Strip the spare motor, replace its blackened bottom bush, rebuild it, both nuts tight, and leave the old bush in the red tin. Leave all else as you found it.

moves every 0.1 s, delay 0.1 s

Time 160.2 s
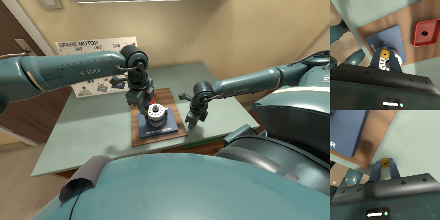C550 R535619326500600500555500583023e605539319 L482590327500600500546500589024e421527282 E471550

L500502500499561500500
L500502499499560500500
L500502499499561500500
L500502499499562500500
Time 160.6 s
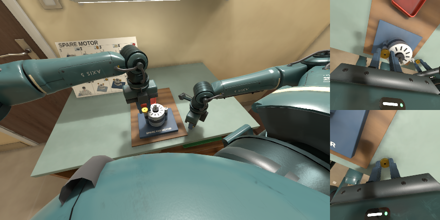C550 R535619326500600500555500583023e605539319 L482590327500600500598499521024e421530282 E471550

L500502499500561500500
L500503499500553501510
L500503499499512501508e503498501
L500502499499467500500
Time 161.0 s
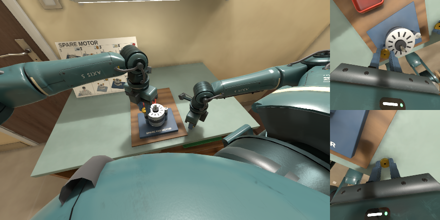C550 R535619326500600500555500583023e605539319 L482590327500600501585500447024e421531282 E471550

L500502499500443500500
L500502499500438500500
L500501500500437500500
L500500501500437500500
